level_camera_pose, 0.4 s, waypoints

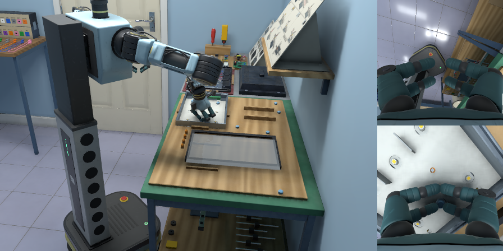R 90 757 1472, 21 96 17, 61 1 -79, 0, tips 19 -6 108, 19 7 108, -19 12 106, -19 -11 106. L -265 664 1847, 0 100 0, 99 0 12, 15, tips 19 16 109, 19 -15 109, -19 -15 109, -19 16 109. Base. Camera 777, 1 47 88, 100 -2 0
R523689618521596517561501421000t500500500i500500500m500500500r500500500 L434666712500600500599500512015t500500500i500500500m500500500r500500500 B500500500

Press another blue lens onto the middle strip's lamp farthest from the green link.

R523689618522596518561501421000t500501499i500498499m500497501r500502502 L434666712500600500599500513015
